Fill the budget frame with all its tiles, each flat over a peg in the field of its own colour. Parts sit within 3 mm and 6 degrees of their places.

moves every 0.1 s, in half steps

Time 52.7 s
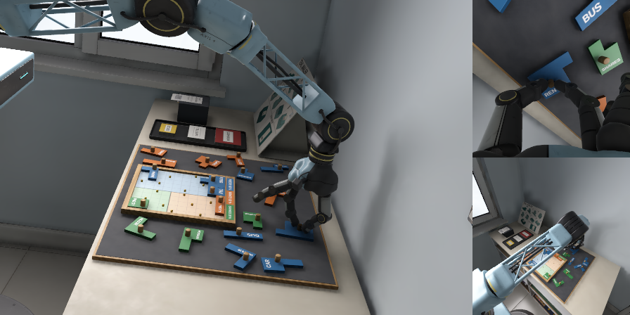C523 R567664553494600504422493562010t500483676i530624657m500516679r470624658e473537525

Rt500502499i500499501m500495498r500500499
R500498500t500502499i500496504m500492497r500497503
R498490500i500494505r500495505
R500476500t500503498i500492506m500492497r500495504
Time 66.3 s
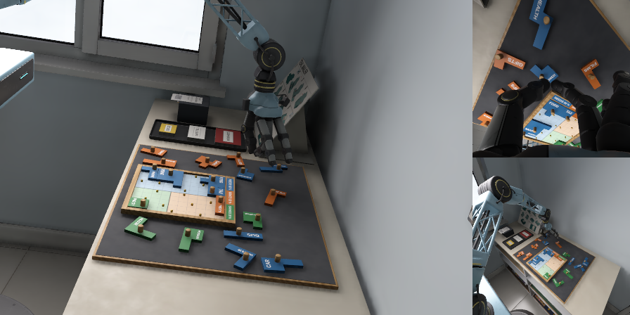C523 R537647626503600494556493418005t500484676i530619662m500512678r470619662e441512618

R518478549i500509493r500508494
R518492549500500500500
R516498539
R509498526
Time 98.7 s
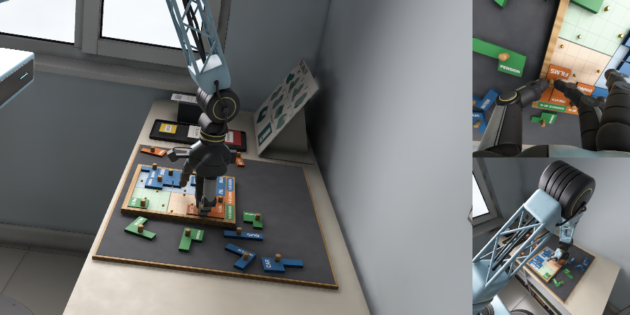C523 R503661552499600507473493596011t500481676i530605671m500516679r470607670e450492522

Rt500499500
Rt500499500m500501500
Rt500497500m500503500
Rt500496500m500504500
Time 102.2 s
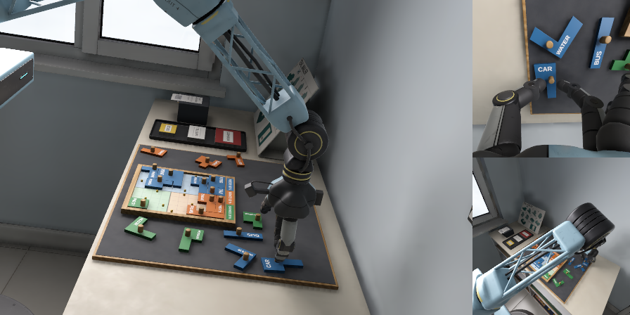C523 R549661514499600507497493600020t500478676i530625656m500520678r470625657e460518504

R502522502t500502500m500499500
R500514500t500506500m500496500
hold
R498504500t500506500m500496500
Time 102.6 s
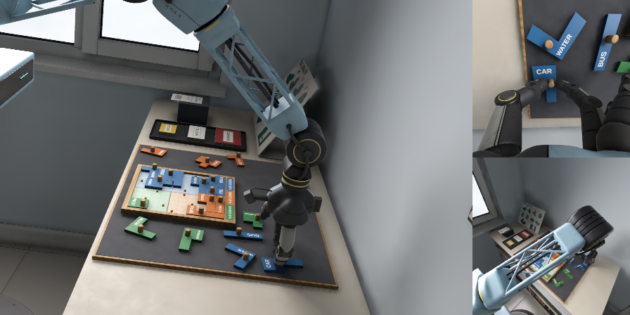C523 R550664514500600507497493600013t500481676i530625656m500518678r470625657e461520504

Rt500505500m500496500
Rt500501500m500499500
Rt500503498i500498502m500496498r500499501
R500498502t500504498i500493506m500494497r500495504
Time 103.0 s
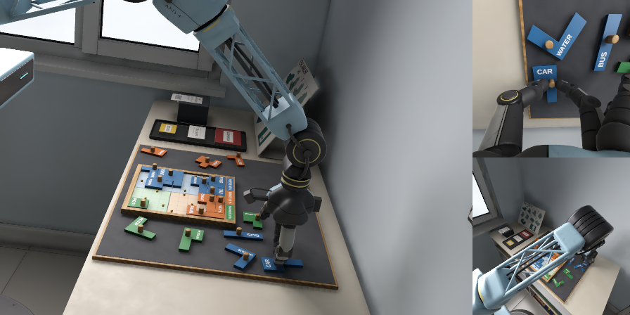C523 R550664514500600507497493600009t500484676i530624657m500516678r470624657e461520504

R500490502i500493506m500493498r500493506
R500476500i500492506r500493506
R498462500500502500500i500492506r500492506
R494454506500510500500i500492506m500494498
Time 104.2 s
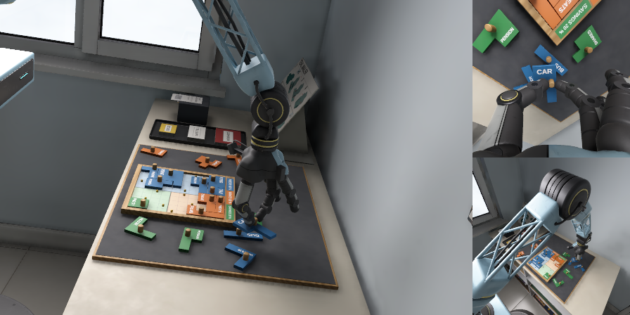C523 R533652533505600505577493563009t500484676i530606671m500516678r470606671e454496526

R443498567502590502500r500501499
R445500565500588502500
R445500567500588502500
R443500567500588502500r500499500
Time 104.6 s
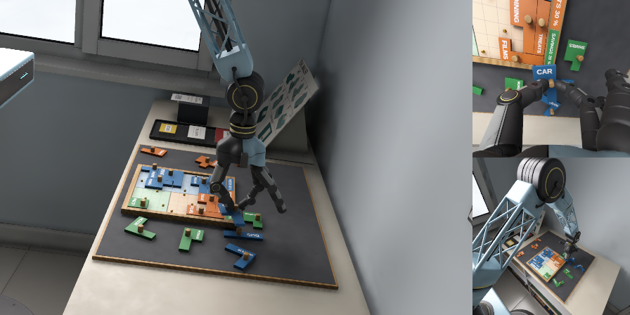C523 R522652546507600501600493506009t500484676i530606671m500516678r470607670e450489545

R443500565500588502500
R445500565498586502500
R447500565498584502500
R449500564500584502500
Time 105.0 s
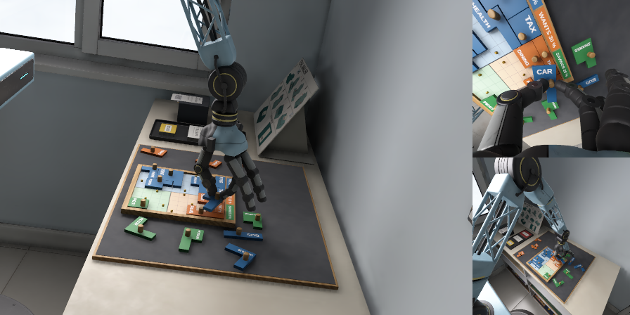C523 R510652559505600497585494448009t500484676i530606671m500516678r470605671e445486567

R447500563500584500500
R447500563500586502500
R445500567498586502500
R449500562498582502500
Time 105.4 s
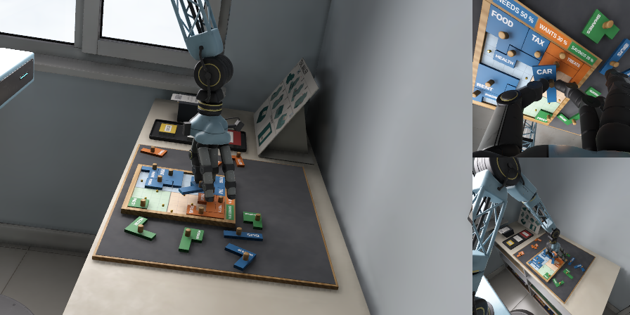C523 R500652572502600494540494409009t500484676i530606671m500516678r470605671e438485587

R453502556498576502500
R460504546500564502500e467510572
R470506535500548500500e475512555
R481512523500532500500
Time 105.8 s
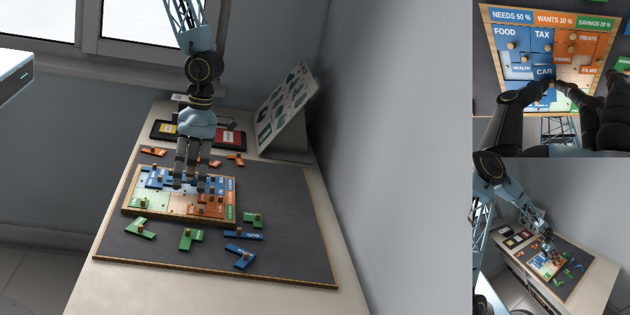C523 R492653581500600493500493400009t500484676i530606671m500516678r470605671e431487602

R487518513500520500500
R494516506500510502500
R498510504
R500504500500500500500
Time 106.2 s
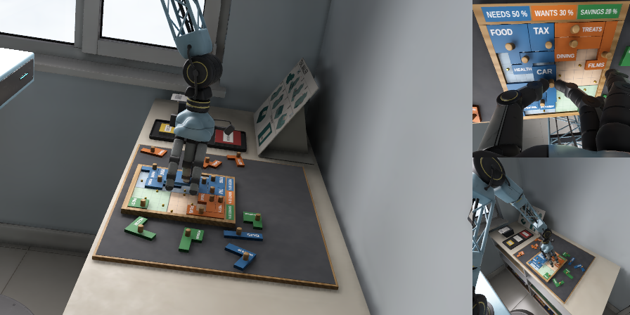C523 R491656582498600493493493400009t500484676i530606671m500516678r470605671e431489605

hold
hold
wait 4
R500506502
R500514502
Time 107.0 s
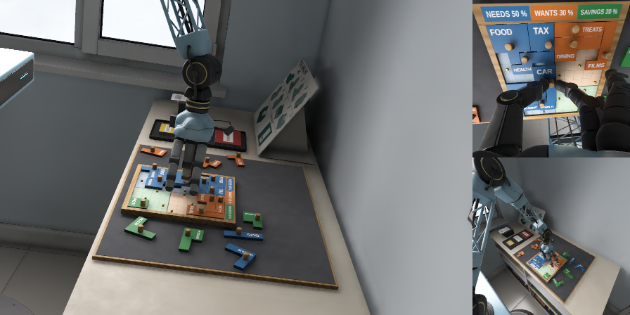C523 R491656582499600493493493400009t500484676i530606671m500516678r470605671e432490605

R500518502
R500514500
R500510500
R500510500
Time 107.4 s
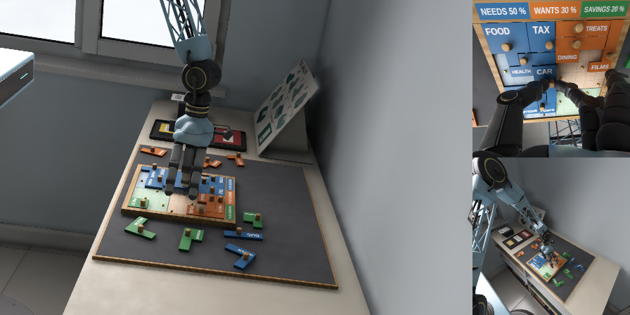C523 R491659582499600493493493400009t500484676i530606671m500516678r470605671e433492605

R500508500
R500506500500502500500t500503499m500495498
R500504500t500501500m500498500
R500504500t500499500m500501500
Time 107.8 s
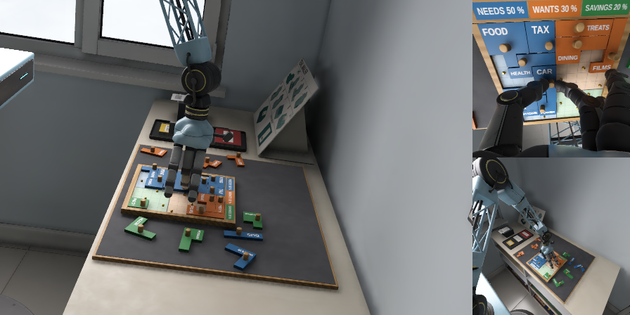C523 R491661582499600493492493401009t500484676i530606671m500516678r470605671e434493605

hold
Rt500499500m500501500
R500500500t500499500m500501500
Rt500497500m500503500
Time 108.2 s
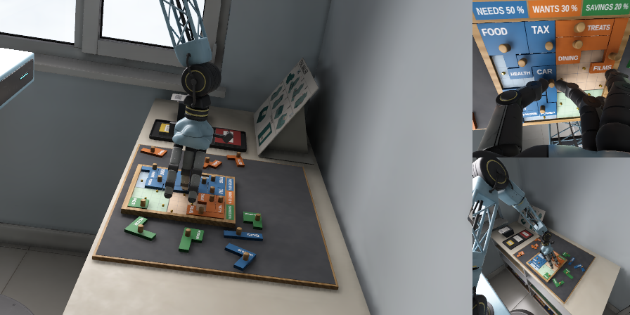C523 R491661582499600493492493401012t500482676i530606671m500518678r470605671e435493605

Rt500496500m500504500
Rt500496500i500506496m500503500r500506496
Ri500512492m500501500r500512492
R500498500i500515490r500515490
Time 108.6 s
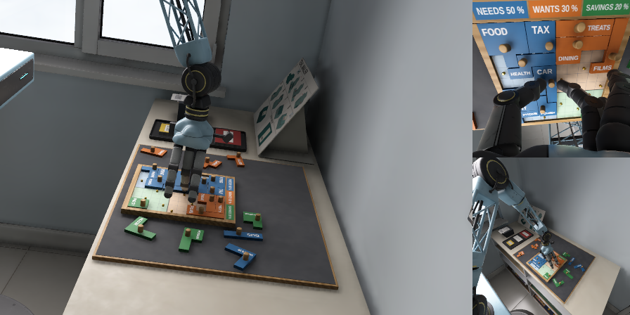C523 R491661582499600493492493401019t500478676i530611668m500521678r470611667e435493605

R500490500i500512491r500512491
R500480500i500507494r500507494
R498472500i500504496r500504496
R500468498500498500500
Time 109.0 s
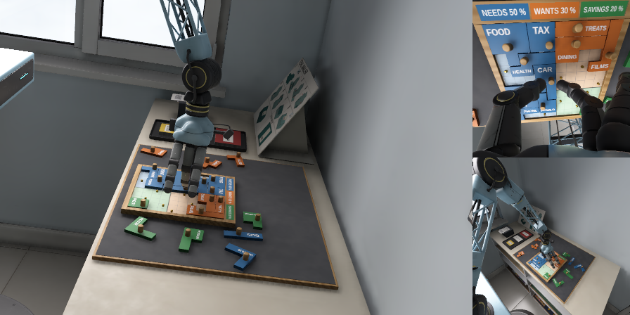C523 R491658582499600493492493401020t500478676i530623659m500521678r470623658e432491605

R504472494498492500500i500502498r500502499
R509482488498480500500
R517494479500462500500
R525498469500446500500
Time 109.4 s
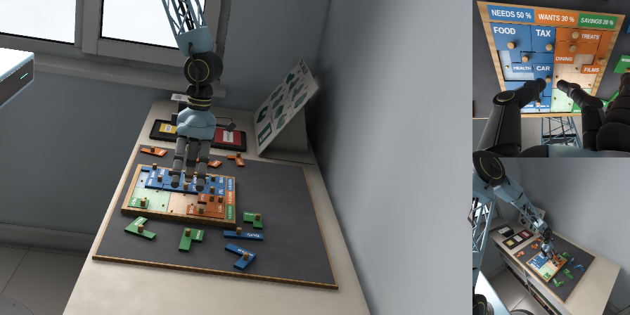C523 R493654580500600493506493400020t500478676i530624657m500521678r470625657e432488602

R532498458500432500500
R534498456500422500500
R538500452500416500500
R538500450500416500500
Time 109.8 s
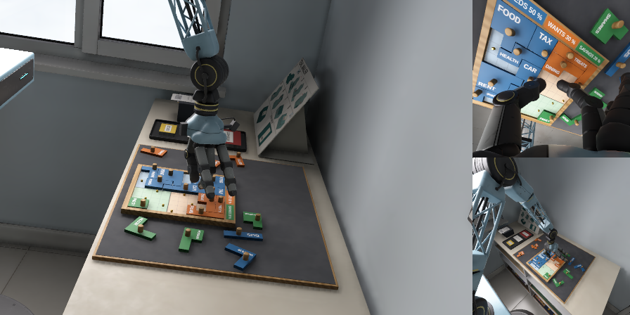C523 R500654572503600493556493417020t500478676i530624657m500521678r470625657e438486588

R538498452500416500500
R538498454500416500500
R538498452500414500500
R536500450502414500500
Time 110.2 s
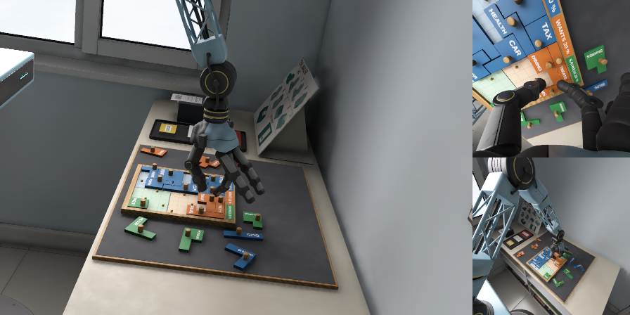C523 R507654562506600496593493463020t500478676i530624657m500521678r470625657e444485570

R538500450502416500500
R538500450500416500500
R538500452500416500500
R538498452502416500500
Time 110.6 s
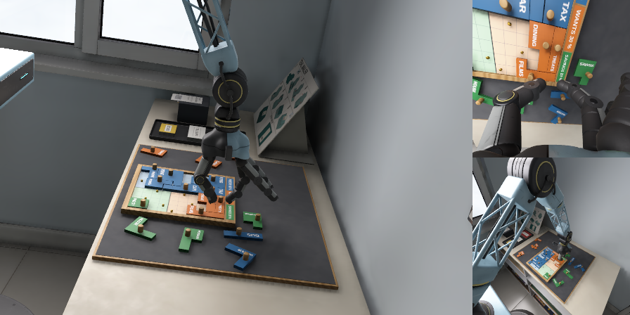C523 R515654553506600500597494522020t500478676i530624657m500521678r470625657e448487551

R538498450502416500500
R538500452502418500500
R534500456500422500500
R532502460500430500500
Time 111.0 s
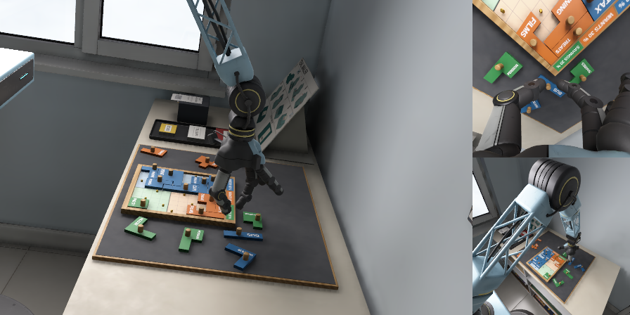C523 R523653543504600504569494572020t500478676i530624657m500521678r470625657e451491531

R525512467500444500500
R519520477502460500500
R511524485502474500500
R508516492500484498500
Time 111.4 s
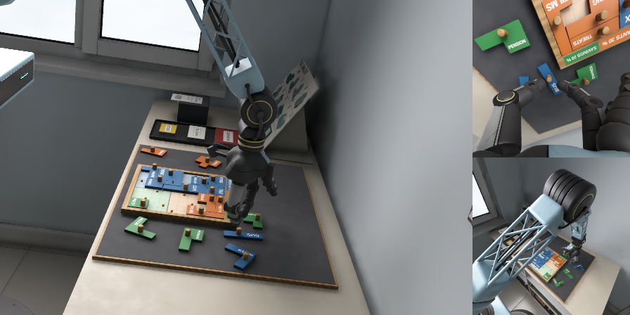C523 R527657538502600506543493590020t500478676i530624657m500521678r470625657e453497521

R502510496
R502502500500498500500
hold
R500500500500500500500
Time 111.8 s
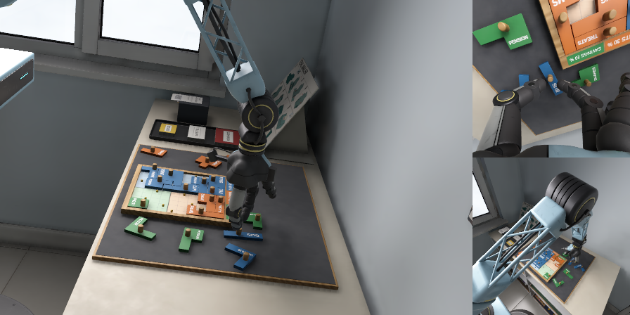C523 R527658538502600507540493591020t500478676i530624657m500521678r470625657e454499520

hold
hold
hold
R500512500
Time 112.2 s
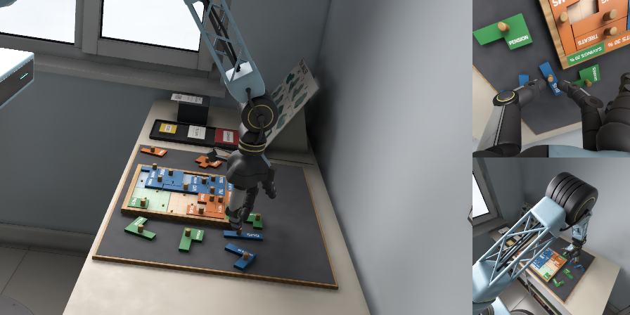C523 R527658538503600506540493592020t500478676i530624657m500521678r470625657e454498520

R500524502
R500530502
R500526500t500503500m500498500
R498516500t500506500m500494500
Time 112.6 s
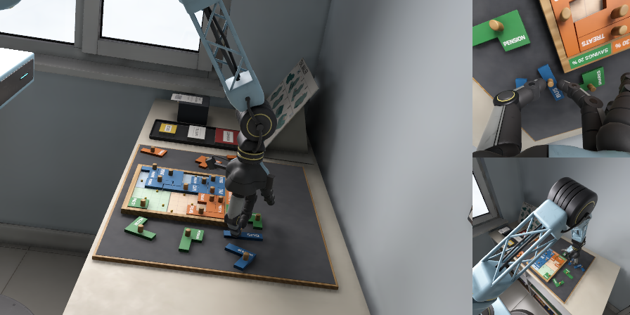C523 R527664538502600506540493592018t500479676i530624657m500520678r470625657e456502520

hold
R500502500t500506500m500494500
Rt500506500m500494500
Rt500503499i500499501m500495498
Rt500503498i500495505m500493497r500496504
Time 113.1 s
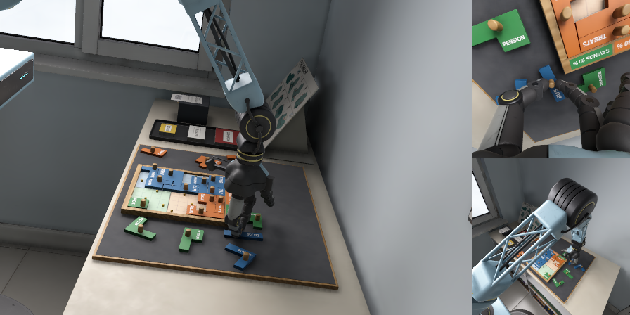C523 R527664538502600506540493592009t500484677i530624657m500516679r470625657e457502520

R500496500i500493506m500493496r500493506
R500488500i500492506r500492506
R500474500t500504498i500493505r500494505
R498464500500498500500i500492506r500493505
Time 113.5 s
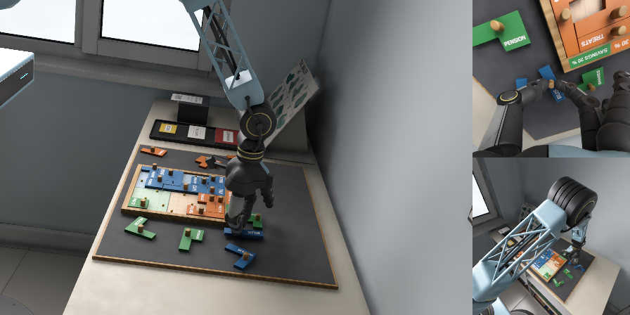C523 R527662538503600506540493591009t500483676i530615664m500515678r470617664e456501520

R490456506500492500500i500492505m500494498r500493505
R477454517500486500500i500493505r500497502
R456464534500472500500i500495503r500497502
R436478547500460500500
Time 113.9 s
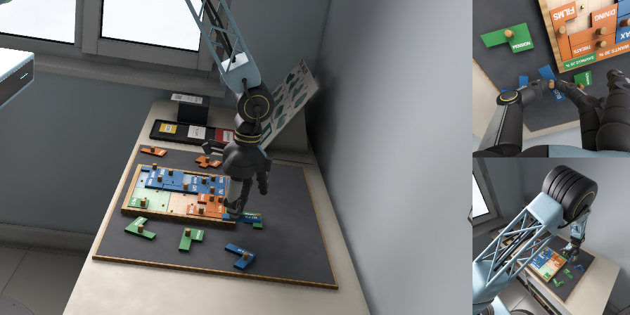C523 R523653541502600506530493595009t500484676i530607670m500515678r470611668e450494521

R417492562500446502500
R405498570500438502500r500498501
R397500577500434500500
R397500577500434500500r500498501
